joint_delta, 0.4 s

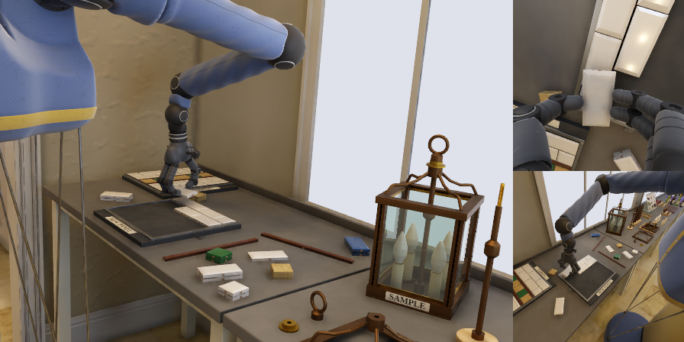R joints 78 22 -108 104 -70 -23 -4, 667 -13 61, 13 -1 -99, -99 9 -13, 41, tips 0 -34 159, 15 30 161, -15 30 161. Torso joints 856. Base. Camera -726 -1179 553, 83 52 -22, 54 -84 6

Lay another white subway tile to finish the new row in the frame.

R499469467520491471688485t500509497i500493497m500494498 B500500500
